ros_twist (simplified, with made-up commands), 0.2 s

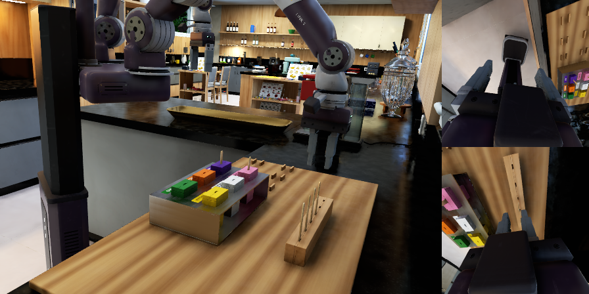R 292 -610 180, -1 2 -100, 50 -87 -2, 26. L 348 38 337, 0 0 -100, 0 -100 0, 94. Base. Camera -300 -1109 404, 53 80 -27, 84 -54 6

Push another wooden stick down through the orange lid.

right_twist: {linear: {x: 0.007, y: -0.021, z: -0.061}, angular: {x: 0.00, y: 0.00, z: 0.00}}
right_gripper: {position: 0.026}
left_twist: {linear: {x: 0.000, y: 0.000, z: 0.000}, angular: {x: 0.00, y: 0.00, z: 0.00}}
left_gripper: {position: 0.094}
cmd_vel: {linear: {x: 0.000, y: 0.000}, angular: {z: 0.00}}
